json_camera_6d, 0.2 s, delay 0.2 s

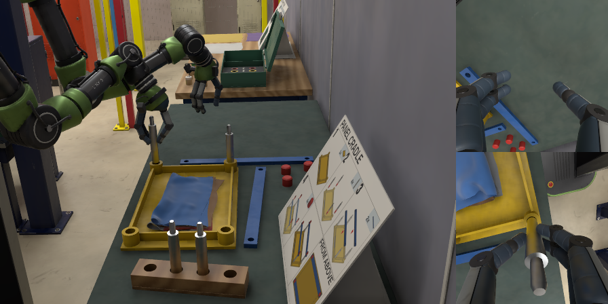R -209 -40 1477, -1 92 39, -98 -8 17, 12, tips 0 -14 145, 12 14 147, -12 14 146. L -64 -153 1691, 4 92 40, 61 -34 72, 60, tips 0 39 145, 12 -38 146, -12 -38 147. Base. Camera 668, -4 -91 -40
{"right": {"position": [-0.209, -0.040, 1.477], "rotation": [-0.183, 0.385, -0.904, -0.983, -0.077, 0.167], "gripper": 0.012, "thumb": [0.000, -0.014, 0.145], "index": [0.012, 0.014, 0.147], "middle": [-0.012, 0.014, 0.146]}, "left": {"position": [-0.064, -0.153, 1.691], "rotation": [-0.790, -0.216, 0.573, 0.612, -0.335, 0.717], "gripper": 0.060, "thumb": [0.000, 0.039, 0.145], "index": [0.012, -0.038, 0.146], "middle": [-0.012, -0.038, 0.147]}, "base": [0.000, 0.000, 0.000]}

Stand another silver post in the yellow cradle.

{"right": {"position": [-0.208, -0.031, 1.481], "rotation": [-0.183, 0.386, -0.904, -0.983, -0.076, 0.166], "gripper": 0.000, "thumb": [0.000, 0.001, 0.138], "index": [0.012, -0.001, 0.141], "middle": [-0.012, 0.002, 0.141]}, "left": {"position": [-0.064, -0.153, 1.691], "rotation": [-0.790, -0.216, 0.573, 0.612, -0.336, 0.716], "gripper": 0.061, "thumb": [0.000, 0.040, 0.146], "index": [0.012, -0.039, 0.146], "middle": [-0.012, -0.039, 0.147]}, "base": [0.000, 0.000, 0.000]}
